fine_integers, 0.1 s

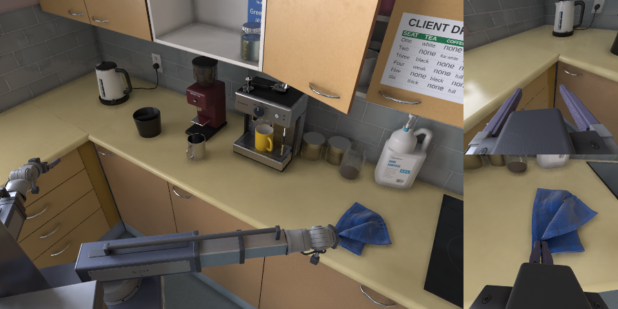R 100 -923 932, 41 -58 -70, -82 -58 0, 2. L 679 171 991, 89 0 -46, 0 -100 0, 80. Camera -498 -420 1906, 75 -15 -65, -20 -98 0
9990,-92273,93225,23179,-12005,9732,243,67945,17058,99109,-26807,35,-16346,8000

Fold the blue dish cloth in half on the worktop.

9884,-92185,93228,23182,-12036,9718,2043,67944,17030,99105,-26802,40,-16351,8000
